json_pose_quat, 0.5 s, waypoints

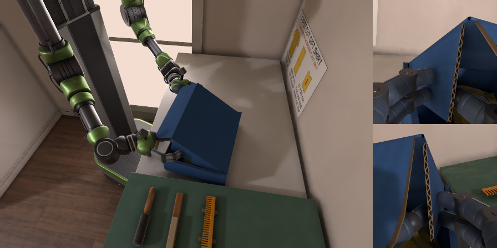R 551 -240 130, 97 24 -8, 24 -97 -8, 0, tips 0 -8 143, 12 9 145, -12 9 146. L 502 33 131, 99 -12 -5, -11 -98 14, 0, tips 0 9 144, 12 -7 145, -12 -9 146. Base. Camera 773 -562 730, -33 56 -76, 87 49 -2
{"right": {"position": [0.551, -0.240, 0.130], "rotation": [0.111, -0.734, -0.059, -0.668], "gripper": 0.000, "thumb": [0.000, -0.008, 0.143], "index": [0.012, 0.009, 0.145], "middle": [-0.012, 0.009, 0.146]}, "left": {"position": [0.502, 0.033, 0.131], "rotation": [0.088, 0.724, 0.007, 0.685], "gripper": 0.000, "thumb": [0.000, 0.009, 0.144], "index": [0.012, -0.007, 0.145], "middle": [-0.012, -0.009, 0.146]}, "base": [0.000, 0.000, 0.000]}

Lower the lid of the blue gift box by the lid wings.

{"right": {"position": [0.551, -0.242, 0.130], "rotation": [0.091, -0.737, -0.077, -0.666], "gripper": 0.008, "thumb": [0.000, -0.012, 0.144], "index": [0.012, 0.014, 0.146], "middle": [-0.012, 0.014, 0.146]}, "left": {"position": [0.502, 0.038, 0.129], "rotation": [0.069, 0.735, -0.028, 0.674], "thumb": [0.000, -0.003, 0.138], "index": [0.012, -0.004, 0.144], "middle": [-0.012, 0.002, 0.141]}}
